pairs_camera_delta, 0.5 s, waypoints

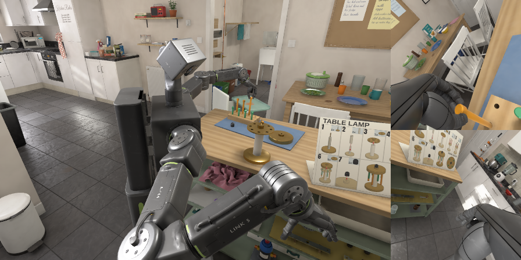R 257 244 511, 1 89 45, 99 -8 14, 81, tips 13 -10 103, 18 89 104, 3 90 105, -11 90 102, -24 88 86. L 385 -227 1489, 1 89 45, -92 18 -35, 12, tips 13 -26 104, 20 -51 105, 6 -50 106, -8 -34 52, -17 -33 47. Base. Camera 1476, -1 -89 -45

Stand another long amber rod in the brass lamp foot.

R: position x=+0 y=+0 z=+0 rotation rx=+0.0 ry=+0.0 rz=+0.0 | L: position x=-20 y=-46 z=-115 rotation rx=+0.3 ry=+12.9 rz=+6.5 grip=-12 thumb thumb_x=+1 thumb_y=-8 thumb_z=-2 index index_x=-1 index_y=+5 index_z=-1 middle middle_x=+0 middle_y=+5 middle_z=-2 ring ring_x=+0 ring_y=+0 ring_z=-3 little little_x=+0 little_y=+0 little_z=-2 | base forward=+0 left=+0 turn_left=+0.0
